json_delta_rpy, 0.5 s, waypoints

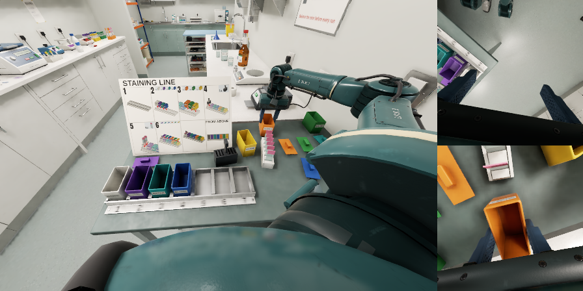R 439 -559 70, 1 0 -100, 65 76 1, 49. L 346 233 282, 0 0 -100, 0 100 0, 110. Base. Head -34 45. Camera 97 -47 468, 59 -40 -70, -57 -82 0

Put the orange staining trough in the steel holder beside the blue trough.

{"right": {"position": {"x": -14.4, "y": 25.2, "z": 96.8}, "rotation": {"roll": -0.6, "pitch": -0.5, "yaw": -0.1}, "grip": 0.40}, "left": {"position": {"x": -0.8, "y": -0.5, "z": 0.5}}, "base": {"forward": -0.2, "left": 0.2, "turn_left": 0.0}}
